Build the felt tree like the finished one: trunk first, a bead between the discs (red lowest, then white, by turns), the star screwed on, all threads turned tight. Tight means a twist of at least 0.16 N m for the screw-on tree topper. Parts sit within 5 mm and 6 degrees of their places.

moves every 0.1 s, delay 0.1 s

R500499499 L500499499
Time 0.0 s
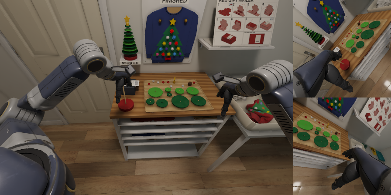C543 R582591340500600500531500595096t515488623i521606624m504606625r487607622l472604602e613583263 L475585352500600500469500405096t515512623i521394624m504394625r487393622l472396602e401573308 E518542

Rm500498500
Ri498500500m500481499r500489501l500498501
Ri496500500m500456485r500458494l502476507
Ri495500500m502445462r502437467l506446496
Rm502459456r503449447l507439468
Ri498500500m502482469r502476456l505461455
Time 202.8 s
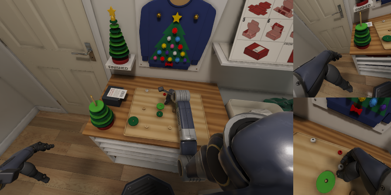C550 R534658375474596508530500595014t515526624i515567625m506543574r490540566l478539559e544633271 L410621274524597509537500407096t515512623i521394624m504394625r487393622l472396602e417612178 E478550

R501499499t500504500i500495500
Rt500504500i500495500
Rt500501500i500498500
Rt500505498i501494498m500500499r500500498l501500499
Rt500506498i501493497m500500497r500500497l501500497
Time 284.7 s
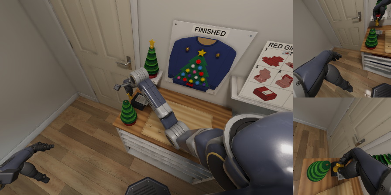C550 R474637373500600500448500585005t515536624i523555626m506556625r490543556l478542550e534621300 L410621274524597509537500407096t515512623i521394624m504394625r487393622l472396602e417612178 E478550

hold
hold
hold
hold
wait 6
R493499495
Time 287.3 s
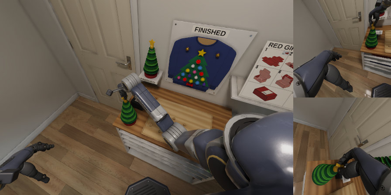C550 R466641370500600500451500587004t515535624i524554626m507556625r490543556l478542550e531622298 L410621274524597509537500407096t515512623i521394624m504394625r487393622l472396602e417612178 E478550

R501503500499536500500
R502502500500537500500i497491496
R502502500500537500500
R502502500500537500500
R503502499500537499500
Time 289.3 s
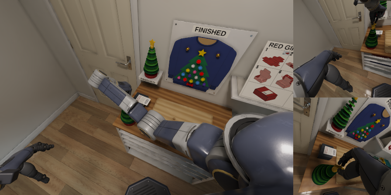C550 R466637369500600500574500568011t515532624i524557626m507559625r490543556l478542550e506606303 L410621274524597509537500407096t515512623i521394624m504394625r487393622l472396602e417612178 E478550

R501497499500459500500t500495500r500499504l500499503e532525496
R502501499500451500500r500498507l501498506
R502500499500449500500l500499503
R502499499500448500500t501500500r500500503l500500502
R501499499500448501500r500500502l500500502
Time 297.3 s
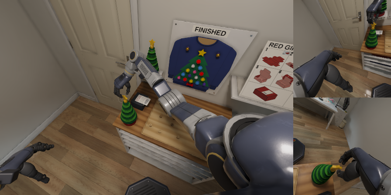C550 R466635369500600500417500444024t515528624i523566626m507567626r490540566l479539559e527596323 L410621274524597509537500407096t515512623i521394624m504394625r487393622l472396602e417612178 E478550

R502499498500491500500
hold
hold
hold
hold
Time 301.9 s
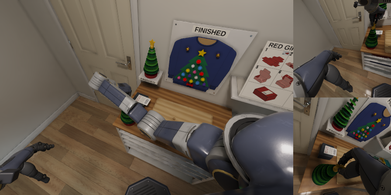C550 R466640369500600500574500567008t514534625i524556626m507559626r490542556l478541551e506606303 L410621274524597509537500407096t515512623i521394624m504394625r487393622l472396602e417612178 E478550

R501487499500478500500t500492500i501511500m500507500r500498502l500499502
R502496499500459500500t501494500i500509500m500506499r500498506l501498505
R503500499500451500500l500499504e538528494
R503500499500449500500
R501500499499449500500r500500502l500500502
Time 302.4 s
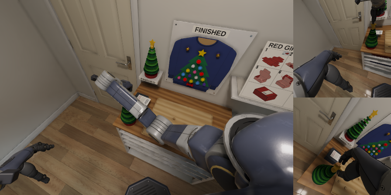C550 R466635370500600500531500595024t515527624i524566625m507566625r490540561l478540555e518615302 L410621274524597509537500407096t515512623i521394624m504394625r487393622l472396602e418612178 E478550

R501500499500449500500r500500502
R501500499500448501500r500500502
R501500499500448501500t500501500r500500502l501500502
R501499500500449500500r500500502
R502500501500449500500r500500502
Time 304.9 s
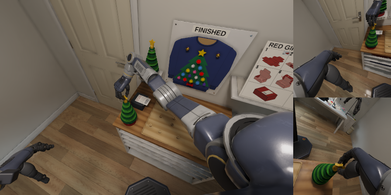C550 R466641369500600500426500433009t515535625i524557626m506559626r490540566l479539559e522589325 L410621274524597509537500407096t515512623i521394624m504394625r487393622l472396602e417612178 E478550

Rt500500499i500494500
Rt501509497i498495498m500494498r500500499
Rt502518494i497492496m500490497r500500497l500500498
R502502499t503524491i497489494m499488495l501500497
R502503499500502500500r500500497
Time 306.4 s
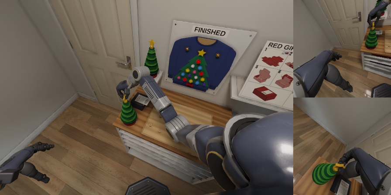C550 R466641370500600500412500547005t514537624i523555625m506558625r490540558l479541552e534619304 L410621274524597509537500407096t515512623i521394624m504394625r487393622l472396602e417612179 E478550

R499503499500552500500r500502499
R499503499500552500500
R500503499500552500500
R499503499500553500500
R499503500500553499500
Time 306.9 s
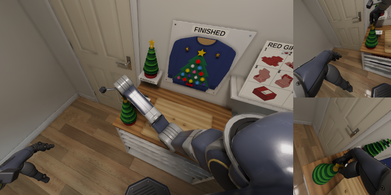C550 R466642370500600499489501599005t513537624i523555625m506558625r490543556l478542551e525621298 L409621274524597509537500407096t515512623i521394624m504394625r487393622l472396602e416612179 E478550

R499503500500552499500
R500503500500552500500
R500502499500539500500t506522491
R500502499500517500500
R501502499500504500500
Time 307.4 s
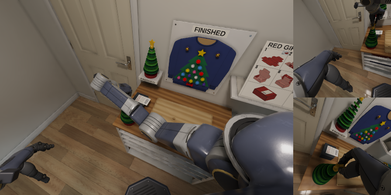C550 R466642370500600500572500570004t513537624i523555625m506559625r490543556l478542551e507608303 L410621274524597510537500407096t515512623i521394624m504394625r487393622l472396602e417612179 E478550

R501502499
hold
hold
Rt506521492
R500500500t503510497i499495498m500495498
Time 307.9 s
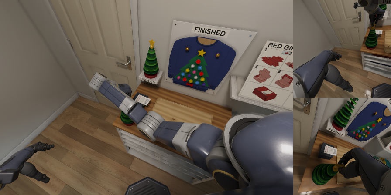C550 R466642370500600500574500567004t513537624i523555625m506559625r490543556l478542551e506607303 L410621274524597510537500407096t515512623i521394624m504394625r487393622l472396602e417612179 E478550

R500498500t500499500i500501500m500500501
R500495500t500498500i500502500m500502500
R500492500t500498500i500503500m500503500
R501486499t501497500i500504500m500504499
R501482499500497500500t501493500i500509500m500507500r500499502l500499501
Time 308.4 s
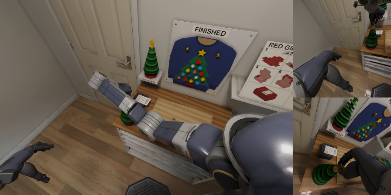C550 R466640369500600500574500567010t513534624i523557625m506561625r490543556l478542551e506606303 L410621274524597509537500407096t515512623i521394624m504394625r487393622l472396602e417612178 E478550

R502488499500479500500t502494500m500504500r500499504l500499503
R502496499500459501500r500497505l500499503
R503500499500450501500t501498500r500499506l501499505
R502500499500449500500
R501500499500448500500r500500504l500500503
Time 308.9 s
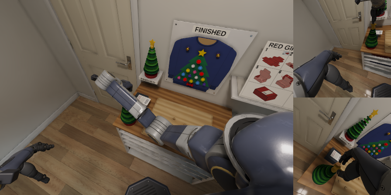C550 R466635370499600499531501595023t515528624i523566625m506566625r490540561l478540555e516615301 L410621274524597509537500407096t515512623i521394624m504394625r487393622l472396602e417612178 E478550

R501500499500448500500l500500502e530511499
R501500499500449500500r500500502l500500502
R501500500500449501500
R502500500500449501500
R502499500500449501500l501499501
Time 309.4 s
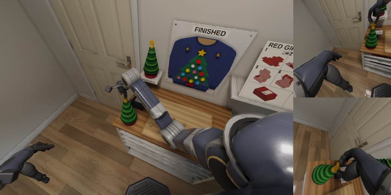C550 R466635369500600500438501579024t515527624i523566625m506566625r490540566l478540559e531620301 L410621274524597509537500407096t515512623i521394624m504394625r487393622l472396602e417612178 E478550

R502499500500448500500
R501500500499448500500
R501500499499448500500
R502499499500450501500
R501498499500457501500
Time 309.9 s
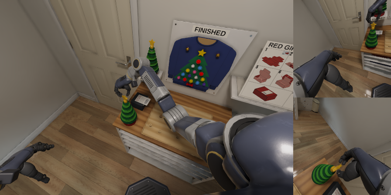C550 R466635369501600500402501483024t515527624i523566625m506566625r490540566l479539560e530604318 L410621274524597509537500407096t515512623i521394624m504394625r487393622l472396602e417612178 E478550

R501498499500463500500
R501499498500468500500
R501499498500480500500
hold
R502500499500499500500
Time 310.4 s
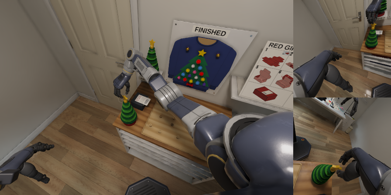C550 R466635369500600500426500433024t515527624i523566625m506566625r490540566l479539560e522588325 L410621274524597509537500407096t515512623i521394624m504394625r487393622l472396602e418612178 E478550

hold
hold
R502507499t500503500i501497500m501497500
R502514499t500505500i501495500m501495500
R501514498i500495500m500495500
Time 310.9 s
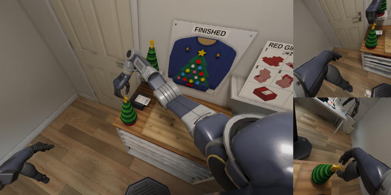C550 R466636369500600500426500433023t515528624i523565625m506565625r490540566l479539560e522588325 L410621274524597509537500407096t515512623i521394624m504394625r487393622l472396602e417612178 E478550

R501510498t500504500i500495500m500495500
Rt500504500i500495500m500495500
R502501499t500504500i500495500m500499500
Rt500504500i500494500
Rt500504500i500494500
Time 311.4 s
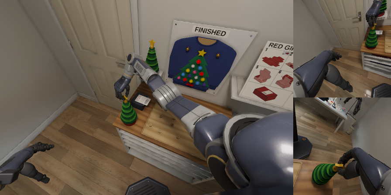C550 R466641369500600500426500433009t515534624i524557626m507560626r490540566l479539560e522589325 L410621274524597509537500407096t515512623i521394624m504394625r487393622l472396602e417612178 E478550

Rt501503499i499497499m500496499
Rt502512496i498494497m499491497r500500498l500500498
R502502499t503519492i497490495m499488495r500500497l500500497
R502503499500502500500t503521491i497489495m499488494l501500497
R501503500500512500500r500500497l501500497
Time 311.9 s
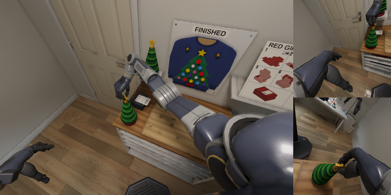C550 R466641369500600500426500433005t515537624i524556626m506559626r490540564l479539558e522589325 L410621274524597509537500407096t515512623i521394624m504394625r487393622l472396602e417612178 E478550

R501503500500524500500r500500497
R502502499500530500500l500500498
R502502499500537500500t502520492m499490496r500500497l500500498
R501503499500545500500
R501503499500550500500r500501497l500501498
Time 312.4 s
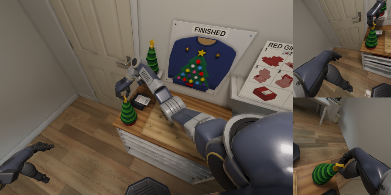C550 R466642370500600500404500472005t515537624i523555625m506558625r490540560l479539554e530605317 L410621274524597509537500407096t515512623i521394624m504394625r487393622l472396602e417612178 E478550

R501503499500552500500
R500503499500553500500
R500503499500552500500r499501499l500501499
R500502499500552500500
R500502499500552500500
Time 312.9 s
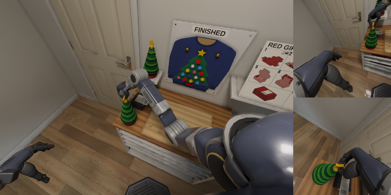C550 R466642370500600500422500563005t514537624i523555625m505558625r490541557l479540552e533621301 L410621274524597509537500407096t515512623i521394624m504394625r487393622l472396602e417612179 E478550

R500503499500552500500r500501499l500501499
R500502499500552499500
R499502499500553499500
R499502500500553500500
R500502500500552500500
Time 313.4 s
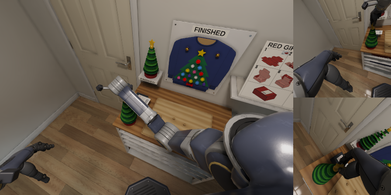C550 R466642370500600499519501598005t513537623i523554625m505558625r490542556l478542551e517617299 L409621274524597509537500407096t515512623i521394624m504394625r487393622l472396602e417612179 E478550

R500502499500552499500
R500502499501539499500
R500502499501517500500
hold
hold
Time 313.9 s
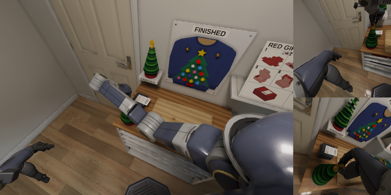C550 R466642370500600500574500568005t513537623i523555625m505558625r490542556l478542551e506607302 L410621274524597509537500407096t515512623i521394624m504394625r487393622l472396602e417612179 E478550

hold
hold
R499501500t505520492r500501499
R499499500t502510497i499495498m500495498
R500497500t500499500i500501500m500500501r500499500
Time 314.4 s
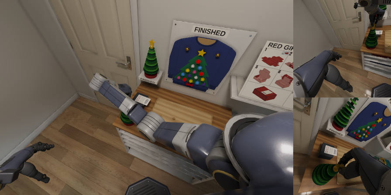C550 R466642370500600500574500567005t513537623i523555625m505558625r490542556l478542551e506607302 L410621274524597509537500407096t515512623i521394624m504394625r487393622l472396602e417612179 E478550

R500495500t500498500i500502500m500501500r500499501
R500492500t500497500i500502500m500502500
R501485499500501500500t501497500i500503500m500504499
R502482499500497500500t501494500i500508500m500507499r500499502l500499502
R502488499500478500500t502495500i501508500m500505499r500500504l500499503
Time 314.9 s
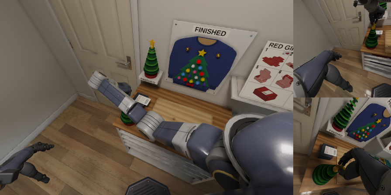C550 R466638369500600500574500567011t512533624i523558625m505561626r490542557l478542551e505606302 L410621274524597509537500407096t515512623i521394624m504394625r487393622l472396602e417612178 E478550

R502497499499459500500m501503500r500499503l501497504
R502500499499451500500t501498500i501503500r500499506l501499505
R502499499500449501500
R502500499500448501500t501499501r500500504l500500503
R501500499500448500500r500500502
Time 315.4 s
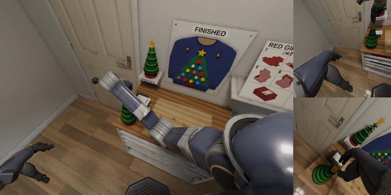C550 R466635369500600499512501599023t514528624i524566625m506567625r490540563l479539557e519617299 L410621274524597509537500407096t515512623i521394624m504394625r487393622l472396602e417612178 E478550

R501500499500449500500r500500502l500500502
R501500500500449501500
R501500500500449501500
R502499500500449501500
R502499499500448500500
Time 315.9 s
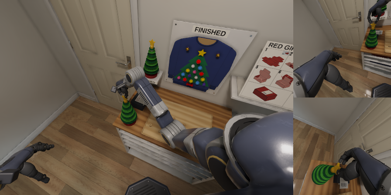C550 R466635369500600500424500565024t515527625i524566625m506567625r490540566l478539559e530620301 L410621274524597509537500407096t515512623i521394624m504394625r487393622l472396602e417612178 E478550

R502500499500448500500
R501500499499448500500
R501499500499450501500
R501498499500456501500
R501499498500463500500
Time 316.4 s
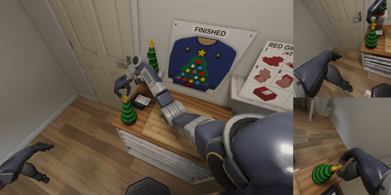C550 R466636369500600500404500474024t515527625i524566625m506567625r490540566l478539560e529604318 L410621274524597509537500407096t515512623i521394624m504394625r487393622l472396602e417612178 E478550

R501499499500468500500
R502499499500480501500
R502499498
R502500498500499500500
hold
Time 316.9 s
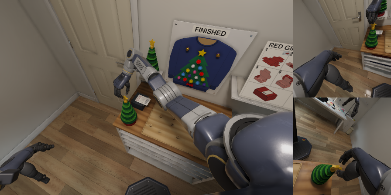C550 R466635369500600500426499433024t515527625i524566625m506567625r490540566l478539560e522588325 L410621274524597509537500407096t515512623i521394624m504394625r487393622l472396602e418612178 E478550

hold
R501507499t500504500i500498500m500497500
R501514499t500506500i500496500m500495500
R501514499m500495500
R502510499t500505500i500496500m500495500
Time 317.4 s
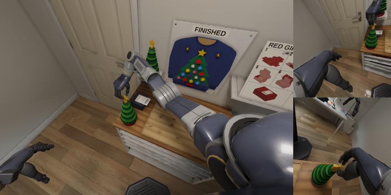C550 R466638369500600499426499433019t515530625i524564625m506564625r490540566l478539560e521588325 L410621274524597509537500407096t515512623i521394624m504394625r487393622l472396602e417612178 E478550

Rt500505500i500496500m500495500
R502501498t500505500i500496500m500499500
Rt500505499i500496500m500500499
Rt500500499i500496500
Ri500496500
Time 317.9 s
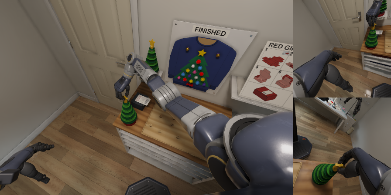C550 R466641369500600500426499433009t515536625i524558625m506561626r490540566l478539560e521589325 L410621274524597509537500407096t515512623i521394624m504394625r487393622l472396602e417612178 E478550

Rt501504499i499499500m500498500
R501501499t501514496i498496498m500494498r500500498l501500498
R501503499501502500500t502521493i498493497m499491497r500500497
R501503499501513500500i498491496m499491496l501500497
R501502499500524500500t503521491i498490496m499490495r500500497
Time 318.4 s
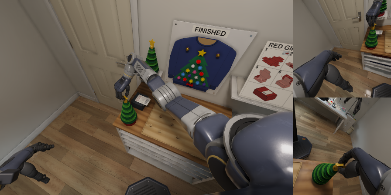C550 R466642370500600500425500434006t515538624i523557625m507560625r490540564l479539558e521589325 L410621274524597509537500407096t515512623i521394624m504394625r487393622l472396602e417612178 E478550

R501502499499530500500t503522491r500500497l500500498
R501502499500537500500r500500497l500500498
R500502499500545500500r500500497l500500498
R500502499500550500500
R500502499500552500500r500501497l500501498
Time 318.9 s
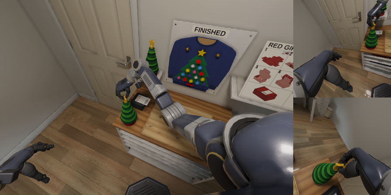C550 R466642370500600500401500490005t514538624i523556625m506560624r490540560l479540555e530610313 L410621274524597509537500407096t515512623i521394624m504394625r487393622l472396602e417612178 E478550

R499502499500552500500
R499502499500552500500
R499502499500552500500r499501498l500501498
R499502499500552500500
R499502499501553500500
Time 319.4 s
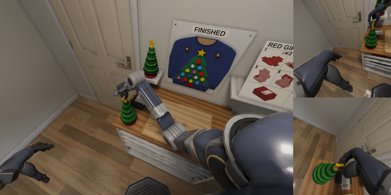C550 R466642370500600499444501583005t514538624i523556625m506560624r490541557l478541552e529622297 L409621274524597509537500407096t515512623i521394624m504394625r487393622l472396602e416612179 E478550

R499502500501553500500m500491496r500502499
R500502500500552500500e473487507
R500502500500552500500
R500502500500552499500
R500502500500552499500
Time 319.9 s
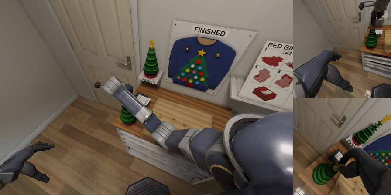C550 R466642370499600499528501596005t513538624i523556625m507560625r490543556l478541551e517617299 L409621274524597510537500407096t515512623i521394624m504394625r487393622l472396602e417612179 E478550

R500502500501539499500
R501502499501518500500
hold
hold
hold
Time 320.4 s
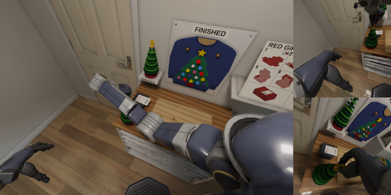C550 R466642369500600500574500567005t513538624i523556625m507561625r490543556l478541551e506607302 L410621274524597509537500407096t515512623i521394624m504394625r487393622l472396602e417612179 E478550

Rt506521492m499489496
R500501501t506520492i499492497m499490496
R500500501t503510497i500496499m499495498
R501498501t499500500i499500500m500500499
R501496501t500498500i500501500m500502500
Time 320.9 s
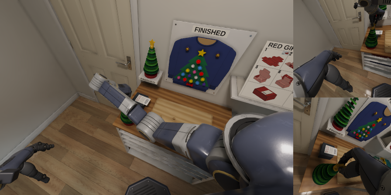C550 R466642369500600500574500567005t513538624i523556625m507561625r490543556l478541551e506607302 L410621274524597509537500407096t515512623i521394624m504394625r487393622l472396602e417612179 E478550

R501493501t500497500i500503500m500503500
R501488500t501497500i500504500m500504500
R502483499t502493500i500507500m500506500r500498502l500499501
R502485499499487500500t502493500i500506500m500503500r500499504l500499503
R502493499499465500500t502495500i501505500m500501500r500497505l501497504
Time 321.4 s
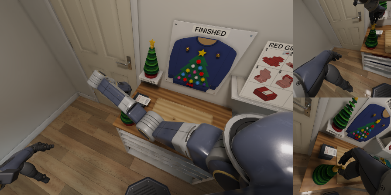C550 R466637369500600500574500567016t512533624i523561625m507566625r490543556l478541551e505606302 L410621274524597509537500407096t515512623i521394624m504394625r487393622l472396602e417612178 E478550

R503499499500452500500r500499506l501499505
R502500499500449500500t501499500
R502500499500449500500r500500504l500500502
R501500499500449500500l500500502e531514497
R501500499500449501500r500500502
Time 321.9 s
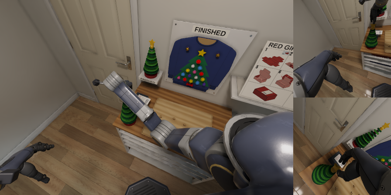C550 R466635369500600499500501600024t515528624i524566625m507567625r490540564l479539557e521619298 L410621274524597509537500407096t515512623i521394624m504394625r487393622l472396602e417612178 E478550

R501500499500449501500l500500502
R502500500500449500500r500500501
R502499500500448500500
R502499500499448501500
R501500500499449501500
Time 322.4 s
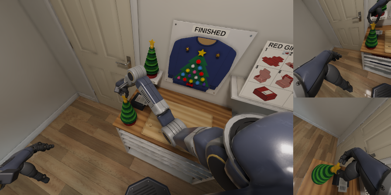C550 R466635369501600500417501556024t515527624i524566625m507567625r490540566l478539559e531619303 L410621274524597509537500407096t515512623i521394624m504394625r487393622l472396602e417612178 E478550

R501500499499449500500
R501499499500448500500
R501498499500453501500
R501499499500461501500
R502499499500466500500
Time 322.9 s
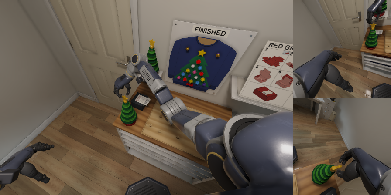C550 R466635369500600500407500465024t515527624i524566625m507567625r490540566l478539559e528602319 L410621274524597509537500407096t515512623i521394624m504394625r487393622l472396602e417612178 E478550

R502499498500474500500
R502499498500488500500
hold
R502500499500500500500
hold
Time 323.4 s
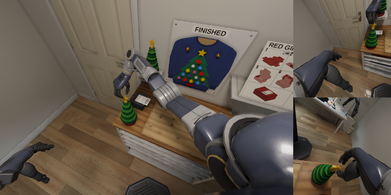C550 R466635369500600500426500433024t515527624i524566625m507567625r490540566l478539559e522588325 L410621274524597509537500407096t515512623i521394624m504394625r487393622l472396602e417612178 E478550

hold
R501507499t500505500i500496500m500496500
R501514499
R501514498m500496500
R501509498t500504500i500496500m500496500
